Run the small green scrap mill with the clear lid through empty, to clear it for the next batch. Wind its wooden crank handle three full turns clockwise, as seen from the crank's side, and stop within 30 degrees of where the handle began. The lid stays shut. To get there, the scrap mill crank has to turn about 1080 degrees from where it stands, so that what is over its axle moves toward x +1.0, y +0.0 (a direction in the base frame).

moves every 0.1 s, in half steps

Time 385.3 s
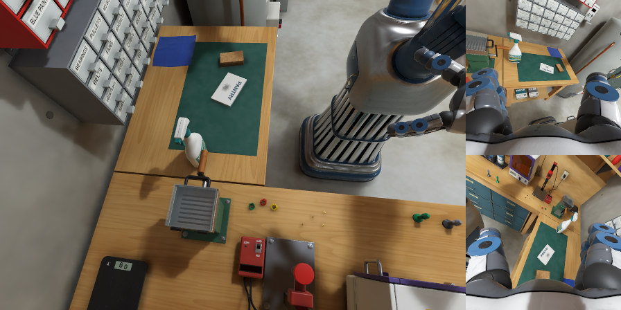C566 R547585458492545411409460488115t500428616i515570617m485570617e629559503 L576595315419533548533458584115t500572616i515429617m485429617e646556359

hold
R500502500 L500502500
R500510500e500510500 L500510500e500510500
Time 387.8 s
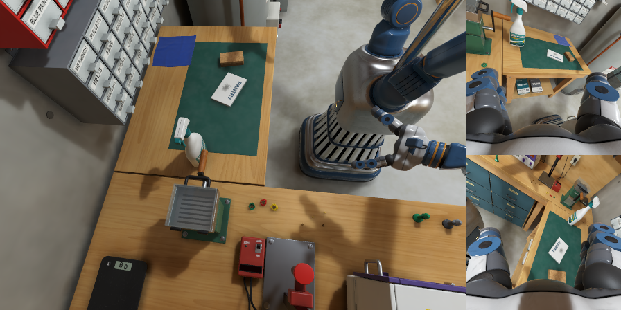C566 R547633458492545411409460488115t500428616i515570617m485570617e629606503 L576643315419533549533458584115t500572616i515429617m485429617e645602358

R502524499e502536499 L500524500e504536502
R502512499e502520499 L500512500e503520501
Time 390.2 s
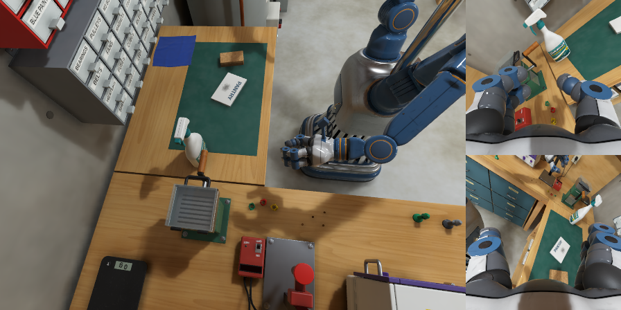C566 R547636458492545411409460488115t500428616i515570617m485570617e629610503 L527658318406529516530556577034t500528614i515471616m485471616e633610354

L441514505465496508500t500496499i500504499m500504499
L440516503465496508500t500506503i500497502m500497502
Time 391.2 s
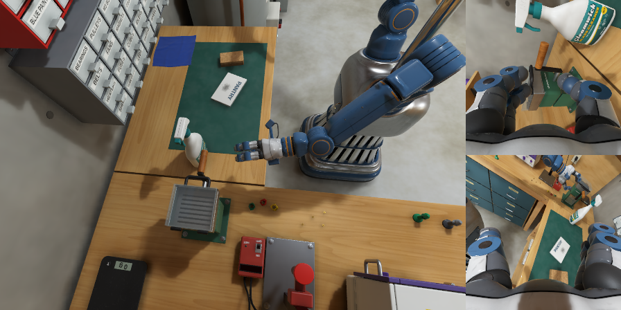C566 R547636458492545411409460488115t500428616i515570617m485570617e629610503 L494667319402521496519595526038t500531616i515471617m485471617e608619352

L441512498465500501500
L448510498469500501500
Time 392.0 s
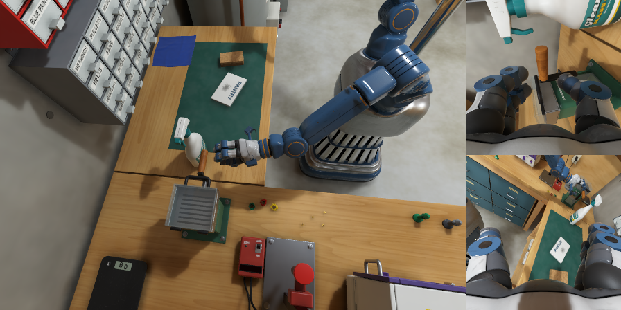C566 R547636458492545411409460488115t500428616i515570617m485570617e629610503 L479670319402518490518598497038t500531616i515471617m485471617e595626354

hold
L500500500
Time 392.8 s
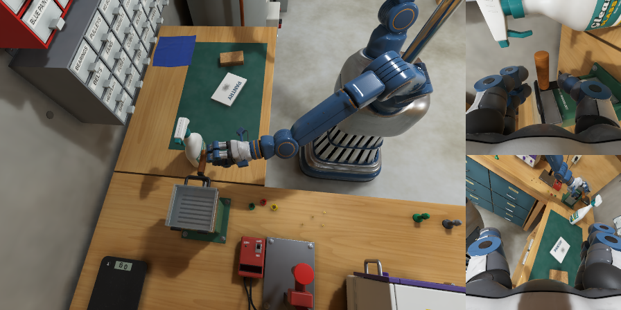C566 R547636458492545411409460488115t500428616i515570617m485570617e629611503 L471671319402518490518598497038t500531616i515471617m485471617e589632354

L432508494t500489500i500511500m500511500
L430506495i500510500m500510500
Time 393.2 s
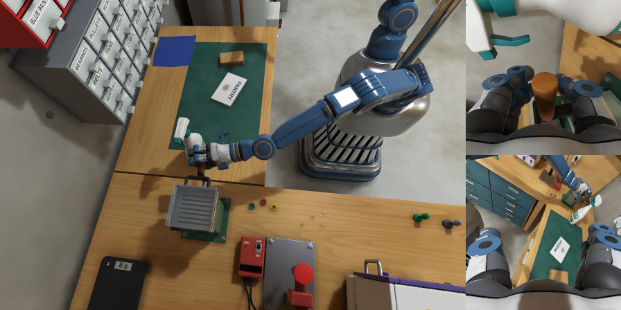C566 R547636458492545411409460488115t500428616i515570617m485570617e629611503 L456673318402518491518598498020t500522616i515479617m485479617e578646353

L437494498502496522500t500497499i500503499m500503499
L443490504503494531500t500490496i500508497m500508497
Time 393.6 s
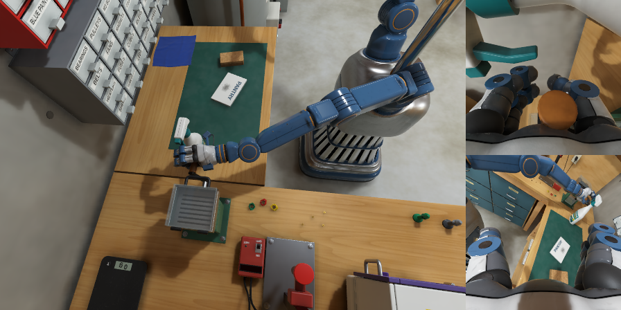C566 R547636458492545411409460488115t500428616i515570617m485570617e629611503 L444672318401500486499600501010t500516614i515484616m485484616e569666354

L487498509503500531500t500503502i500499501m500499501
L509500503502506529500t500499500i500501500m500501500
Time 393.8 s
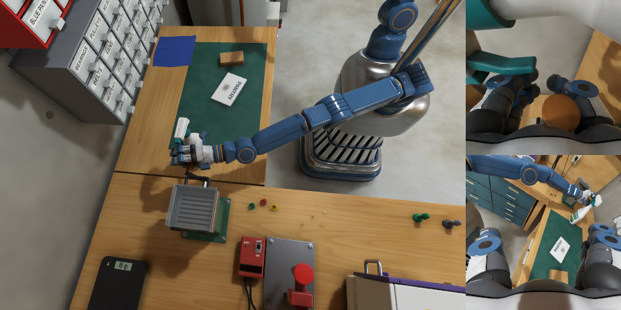C566 R547636458492545411409460488115t500428616i515570617m485570617e629611503 L442672319402489486489599502009t500516614i515485616m485485616e567673355

L533504503500512526500t500503502i500498502m500498502
L548506500499512520500t500499500i500501500m500501500
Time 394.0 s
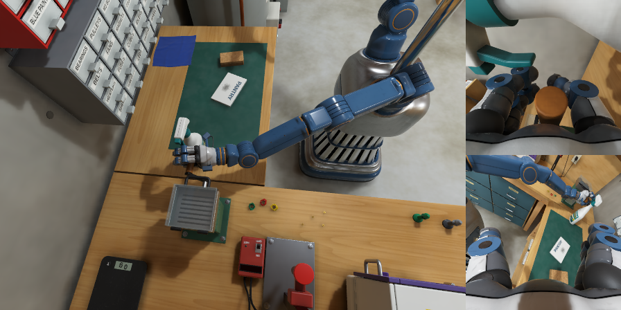C566 R547636458492545411409460488115t500428616i515570617m485570617e629611503 L445673319403480490479598503010t500517615i515484617m485484617e569670353

L552508502500510514500t500502501i500499501m500499501
L538512504
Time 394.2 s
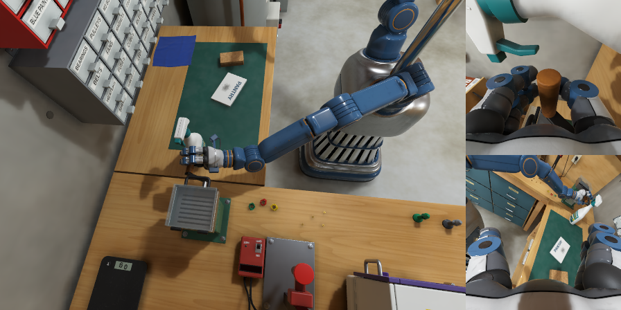C566 R547636458492545411409460488115t500428616i515570617m485570617e629611503 L450674320403475494474597504012t500518615i515484617m485484617e572665350

L518514502497502499500
L497516502497498492500
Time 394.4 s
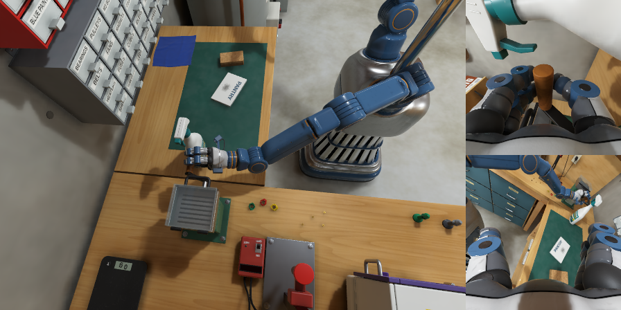C566 R547636458492545411409460488115t500428616i515570617m485570617e629611503 L452675320404474495474596503015t500520616i515483617m485482618e573663349

L473526503500494486500
L460538504500492481500m500502499
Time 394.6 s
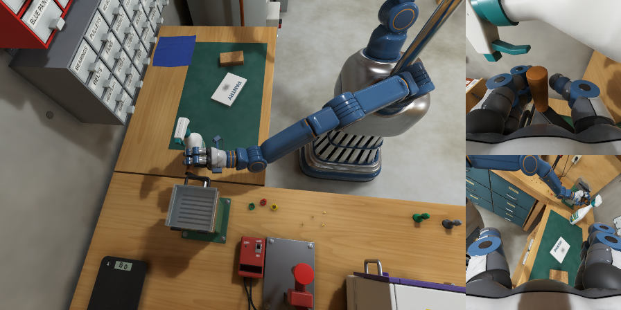C566 R548636458492545411409460488115t500428616i515570617m485570617e629611503 L450677320403479493478598503015t500519616i515483617m485480619e571665350

L456548502498492475500
L464556500499494472500m500504498
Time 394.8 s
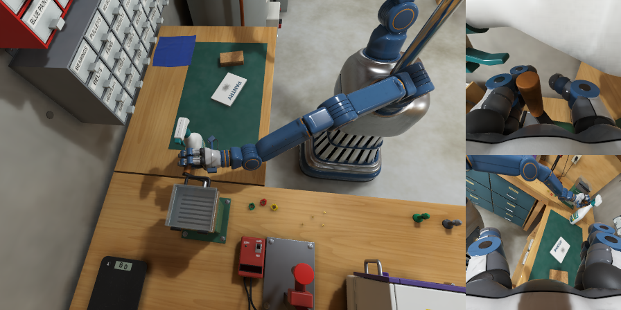C566 R547636458492545411409460488115t500428616i515570617m485570617e629611503 L445682321401487490487599501016t500519616i515482618m485479619e569671353

L474562500499496472500m499505498
L486566497497498473500t500495500m499504498
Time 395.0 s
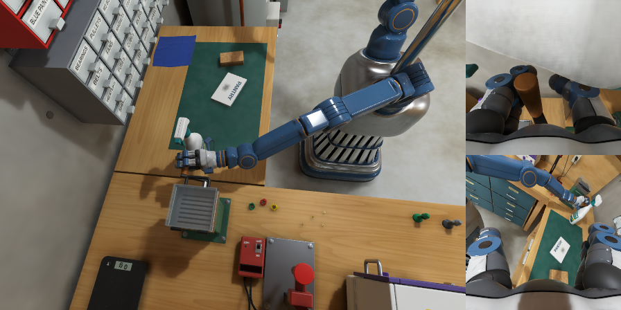C566 R547636458492545411409460488115t500428616i515570617m485570617e629611503 L442688321401497489497600500016t500519616i515482618m486479619e567677355

L500570496498502475500
L506554494498502482500t500495500m499503499
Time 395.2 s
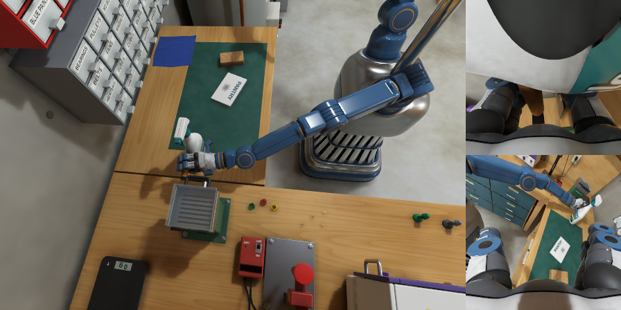C566 R547636458492545411409460488115t500428616i515570617m485570617e629611503 L441695321401507490507600499013t500516616i515482618m485480618e567681355

L506526494t500497498i500505498m499506498
L503508498501500497500t500492493i500510494m499512494
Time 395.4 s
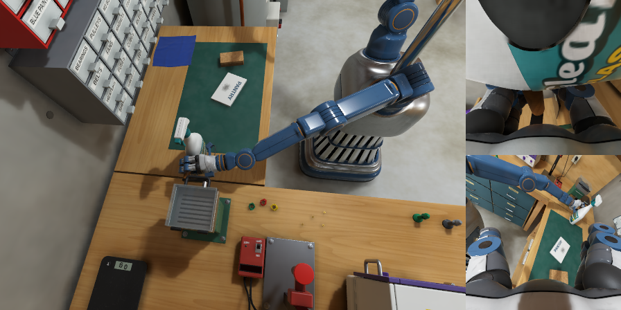C566 R547636458492545411409460488115t500428616i515570617m485570617e629611503 L442699320401510490510599498010t500514616i515483617m485481618e567682355

Lt500487488i500515491m499517490
Lt500488490
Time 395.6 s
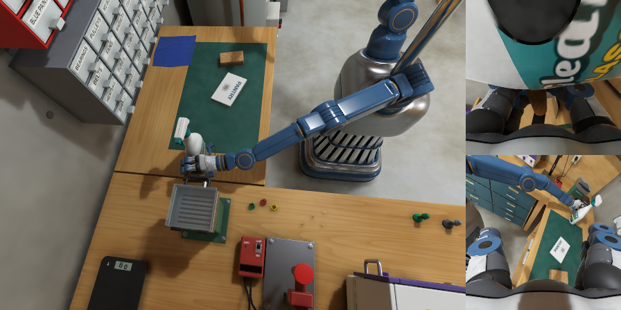C566 R547636458492545411409460488115t500428616i515570617m485570617e629611503 L442699320401511490511599499000t500508611i515490613m485486616e567682355

L502498499m500512492
Li500505497m500511493
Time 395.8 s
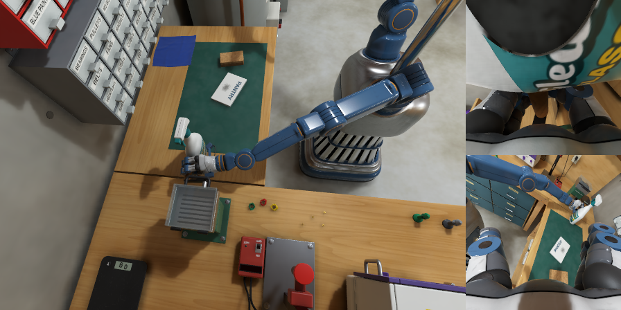C566 R547637458492545411409460488115t500428616i515570617m485570617e629611503 L442700321401511490511599499000t500507609i515494611m485489614e566682355

Lt500493495
L505502497500500500500t500496498i500502499m500505497
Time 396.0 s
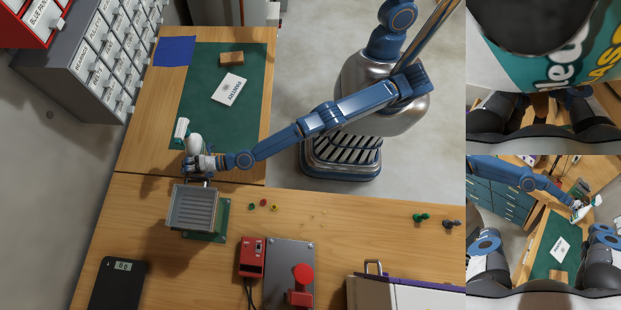C566 R547637458492545411409460488115t500428616i515570617m485570617e629611503 L442700321401511490511599499000t500507609i515494611m485490614e566682355

L508520495499500498500t500500499i500499500m500499500
L521538489499502491500t500501500
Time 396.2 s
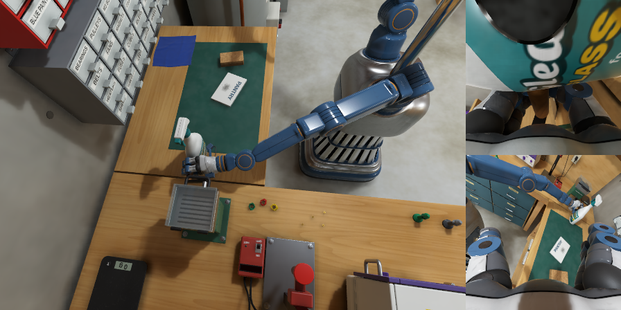C566 R547636458492545411409460488115t500428616i515570617m485570617e629611503 L442702320401512491512599498000t500507609i516494612m485489614e567683355

L537550488499502484500t500502500i500499500m500498500
L531536492499504484500t500501500
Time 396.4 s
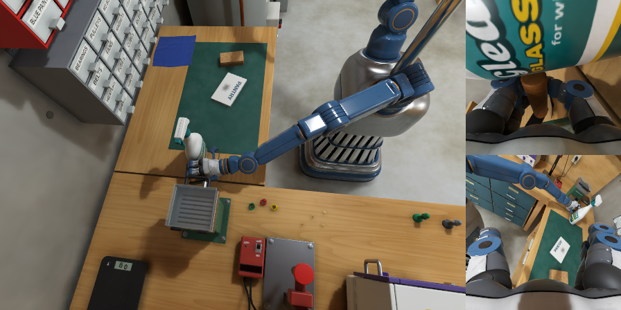C566 R547636458492545411409460488115t500428616i515570617m485570617e629611503 L446707319402517491518598498000t500508609i516493612m485488615e568677353

L502506496
L482490498500500496500
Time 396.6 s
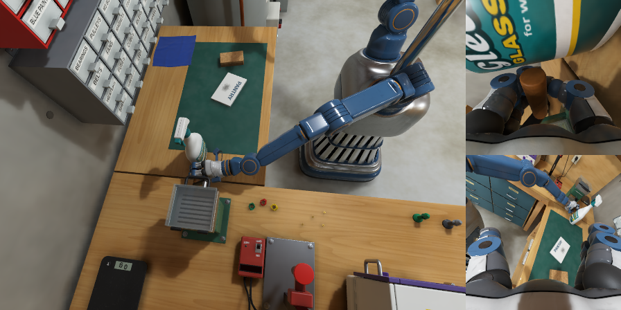C566 R547636458492545411409460488115t500428616i515570617m485570617e629611503 L446708318402521493521598497000t500508609i516492612m485487614e568678352

L485490503t500503502i500497501m500499501
L495494503t500507504i499494503m500497502
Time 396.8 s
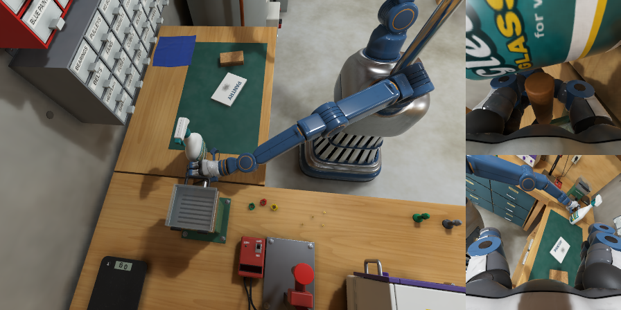C566 R547637458492545411409460488115t500428616i515570617m485570617e629611503 L444708319403522492522597497000t500508609i516492612m485487614e567682354

L501496502500500500500t500508505i499492504m500496502
Lt500505505i500496504m500499502
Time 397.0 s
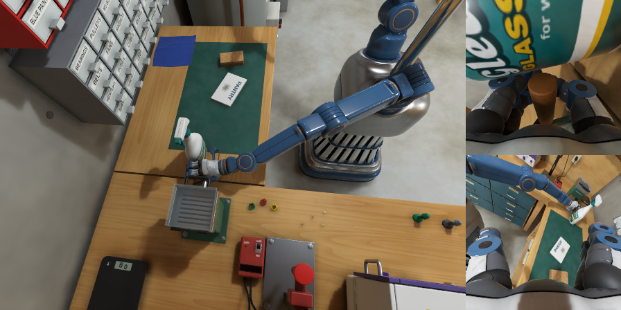C566 R547636458492545411409460488115t500428616i515570617m485570617e629611503 L445707319403522492522597497003t500513612i515488614m485486616e567682354

Lt500502504m500501502
L500500500t500499502i500501502m500502501
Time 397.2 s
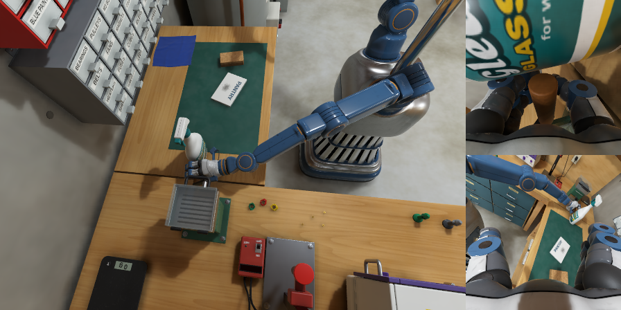C566 R547636458492545411409460488115t500428616i515570617m485570617e629611503 L444707319403522492522597497007t500515615i515486616m485485617e567682354

Lt500501500i500501501m500502501
Lt500495497i500504498m500504498
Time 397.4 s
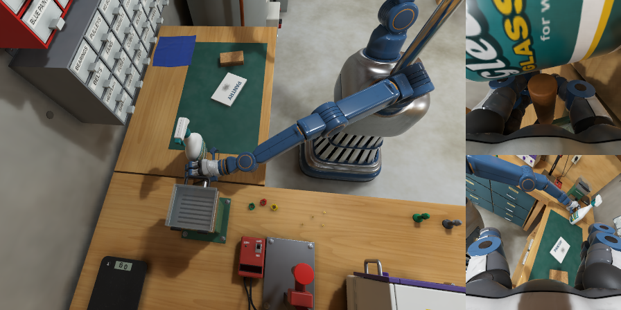C566 R547636458492545411409460488115t500428616i515570617m485570617e629611503 L444707319403522492522597497006t500515616i515487617m485486618e567682354

Lt500498500i500502501m500503501
Lt500497499i500502499m500503498
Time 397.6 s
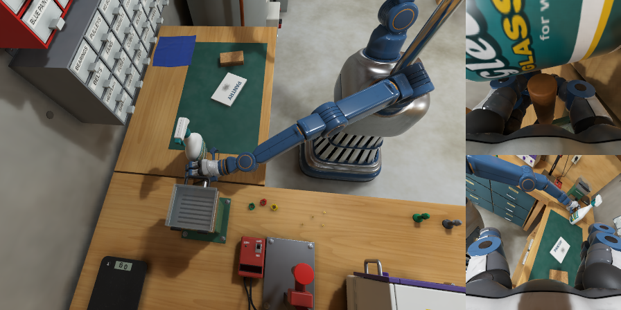C566 R547636458492545411409460488115t500428616i515570617m485570617e629611503 L444707319403522492522597497002t500513614i515488617m485488617e567682354

Lt500495497i500505497m500505497
Lt500501501i500501502m500501502
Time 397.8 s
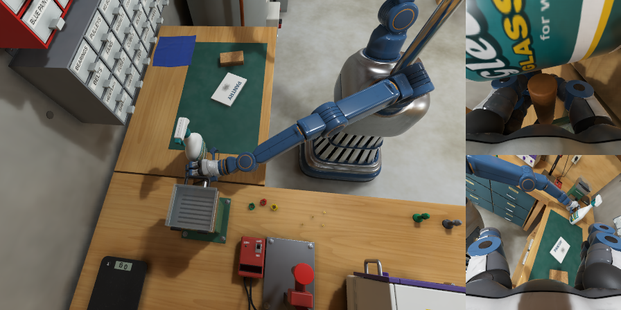C566 R547636458492545411409460488115t500428616i515570617m485570617e629611503 L444707319403522492522597497000t500511614i515490616m485490616e567682354

Lm500501502
Lm500499503
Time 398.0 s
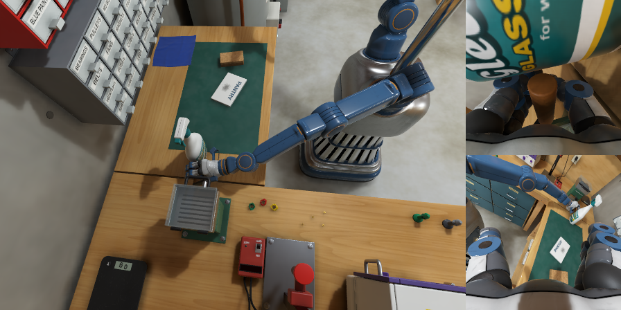C566 R547636458492545411409460488115t500428616i515570617m485570617e629611503 L444707319403522492522597497000t500512615i515489618m485490618e567682354

hold
hold
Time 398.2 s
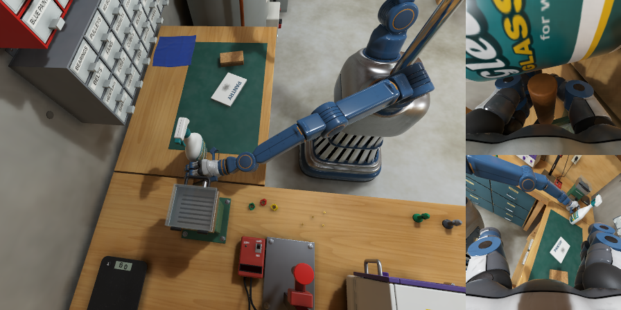C566 R547636458492545411409460488115t500428616i515570617m485570617e629611503 L444707319403522492522597497001t500513616i515489619m485489619e567682354

hold
hold
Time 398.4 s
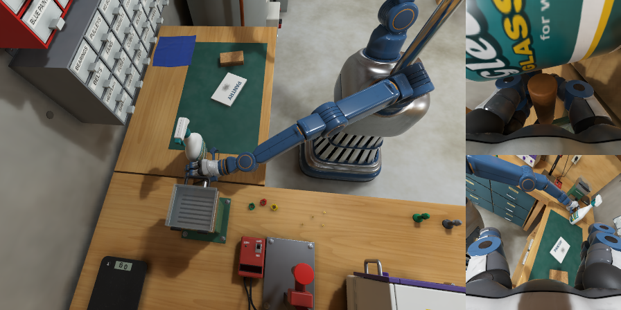C566 R547636458492545411409460488115t500428616i515570617m485570617e629611503 L444707319403522492522597497001t500513616i515489619m485489619e567682354

L502498499
hold
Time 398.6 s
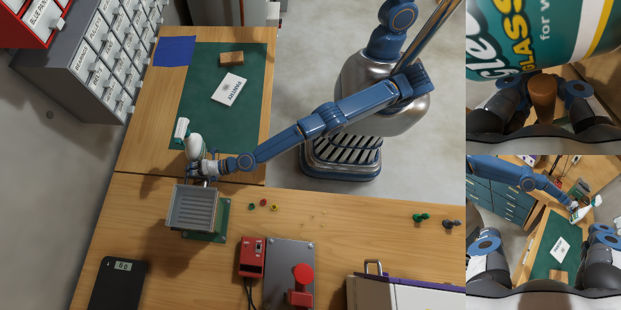C566 R547636458492545411409460488115t500428616i515570617m485570617e629611503 L444707319403522492522597497001t500513616i515489619m485489619e567682354

hold
L502500499
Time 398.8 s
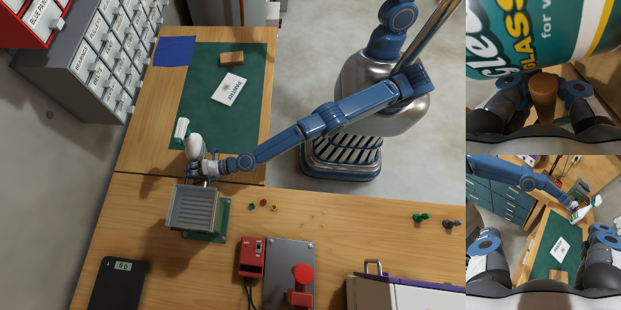C566 R547636458492545411409460488115t500428616i515570617m485570617e629611503 L444707319403522492522597497001t500513616i515489619m485489619e567682354

L513508501499504491500
L528516503500508481500
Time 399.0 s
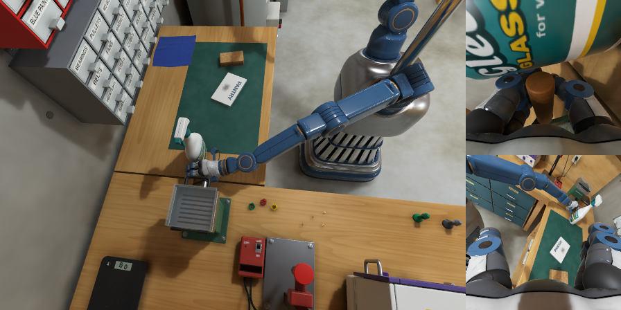C566 R547636458492545411409460488115t500428616i515570617m485570617e629611503 L445708319403525493525597496001t500513616i515489619m485489619e567680354

L540518500500510474500
L549522495499508469500
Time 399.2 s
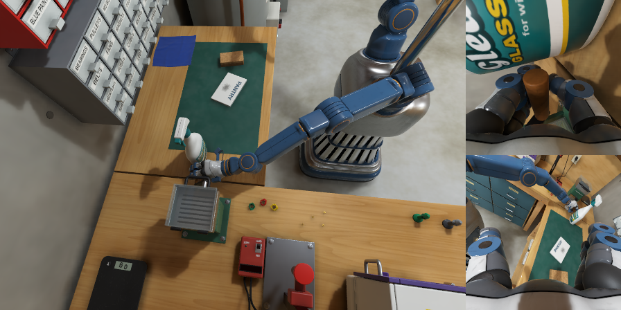C566 R547636458492545411409460488115t500428616i515570617m485570617e629611503 L449710319406533497533594495002t500513616i515489619m485488620e568673353

L556518490499508469500
L563510490499508469500
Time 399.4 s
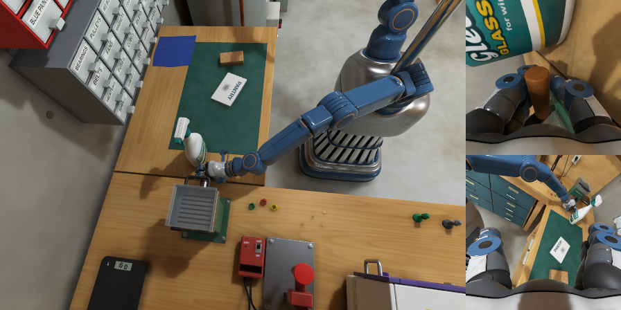C566 R547636458492545411409460488115t500428616i515570617m485570617e629611503 L455712318410544499544590494002t500513616i515489619m485488620e570667353

L569506489500508471500m499502499
L572494489502508477500
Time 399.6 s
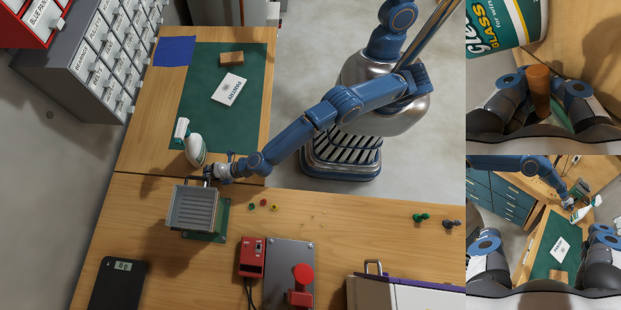C566 R547636458492545411409460488115t500428616i515570617m485570617e629611503 L462713317415553502553584492002t500513616i515489620m485488620e571660354

L572472489502506484500m499503499
L568448491503506491500
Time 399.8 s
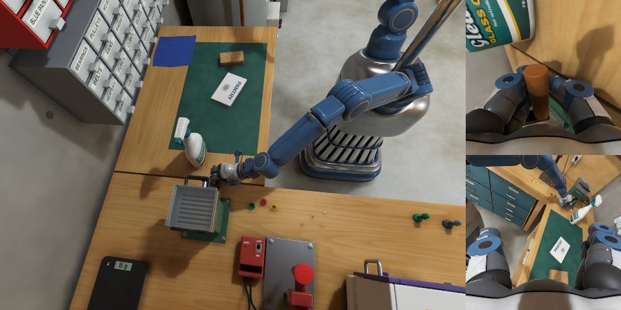C566 R547637458492545411409460488115t500428616i515570617m485570617e629611503 L470710316419559504558581492003t500513616i516488620m485487620e575652354

L553424494
L533406495m500504498
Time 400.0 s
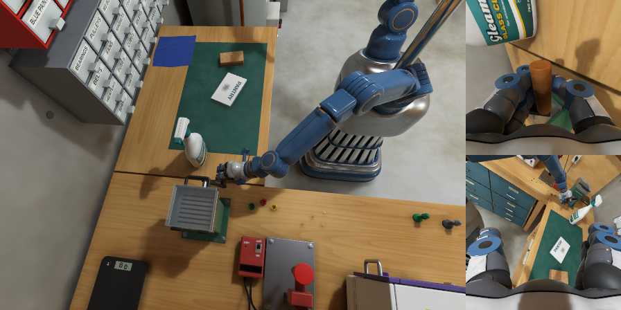C566 R547636458492545411409460488115t500428616i515570617m485570617e629611503 L476704315421560506560580491006t500516617i515488620m484488620e579644354

L498394501499498510500i499502499m500504498
L461390506498494523500t500493497i500501500m500501499
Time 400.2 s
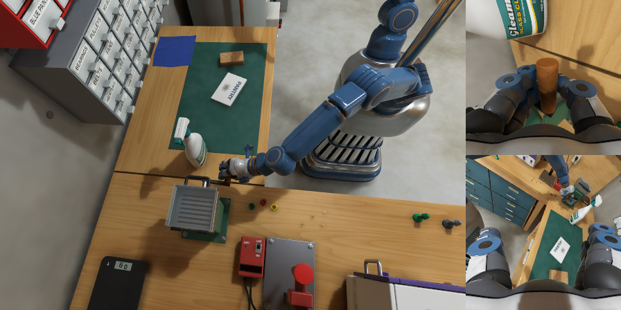C566 R547636458492545411409460488115t500428616i515570617m485570617e629611503 L477693315419558505558581492007t500519618i515489619m484490619e582639355

L437408510497490528500t500492497m500499500
L426426507497488533500t500493497
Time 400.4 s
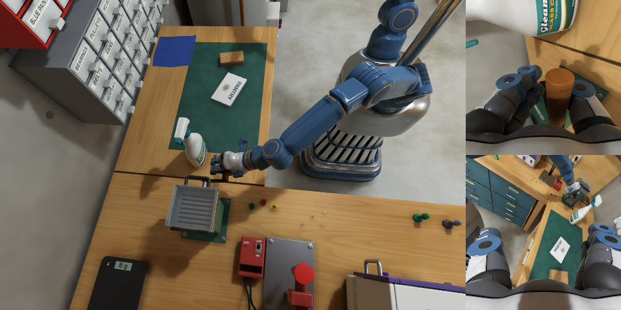C566 R547636458492545411409460488115t500428616i515570617m485570617e629611503 L471683316413550502550587493003t500515617i515489620m484490619e582639355

L423442509498488534500t500494498
L426458507500488533500t500496498
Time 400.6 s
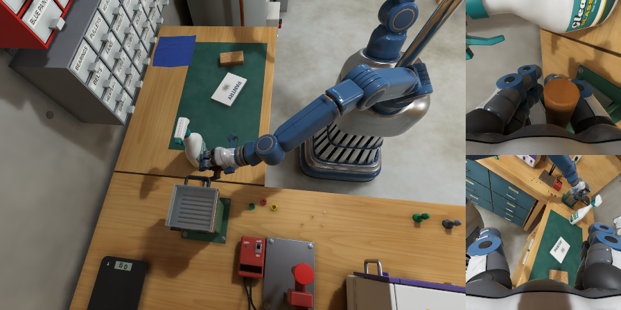C566 R547636458492545411409460488115t500428616i515570617m485570617e629611503 L463677316408538498538592494000t500512615i515489620m484490619e579643355

L433468507501490535500
L442476506501490535500
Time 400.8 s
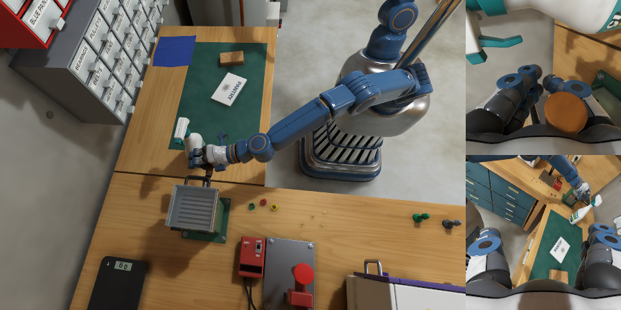C566 R547636458492545411409460488115t500428616i515570617m485570617e629611503 L455673317404526494526596496000t500510615i515489620m484489619e576649354

L449490507503490534500t500500499e474562493
L452502507505492533500t500501501
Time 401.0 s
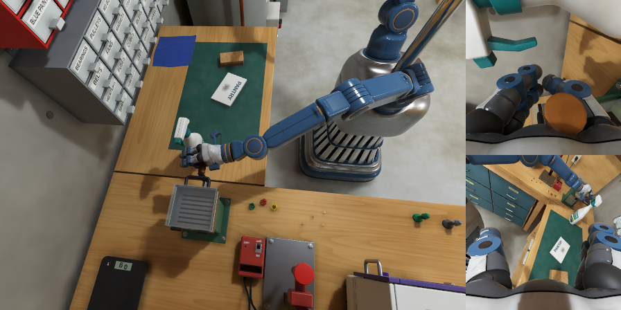C566 R548636458491545411409460488115t500428616i515570617m485570617e629611503 L450671318401514491514599498000t500510614i515489620m484489619e574655353

L451506505505492533500t500502501
L457506504503492531500t500503502
